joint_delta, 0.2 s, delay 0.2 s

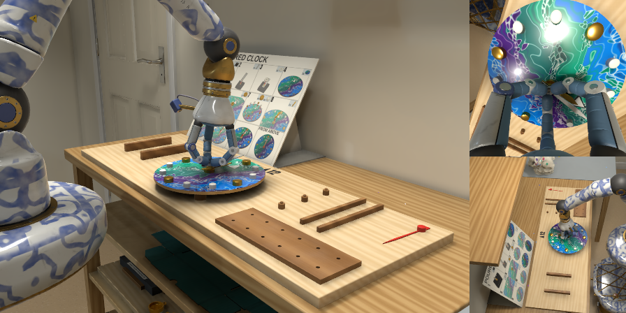R joints -15 29 -16 107 10 54 -10, 466 23 61, -15 1 -99, 99 6 -15, 8, tips 0 -10 132, 12 7 132, -12 6 132. Torso joints 491. Base. Camera -52 -783 355, 57 78 -28, 81 -59 -1

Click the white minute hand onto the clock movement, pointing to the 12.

R504505506499496497479492t500505498i485494489m516498489 B500500500
